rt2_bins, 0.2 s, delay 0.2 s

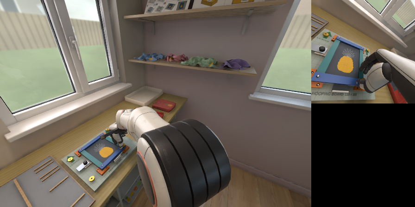R 554 -98 868, -1 -1 -100, 100 -7 -1, 31, tips 23 40 177, 33 92 178, 8 92 177, -14 57 94, -30 55 85. Base. Camera 7 95 1452, 64 -59 -49, -68 -73 0

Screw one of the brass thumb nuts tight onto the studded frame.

0 128 128 128 128 128 163 199 127 128 128 128 128 128 128 128 128 128 128 128 128 128 128 128 128 128
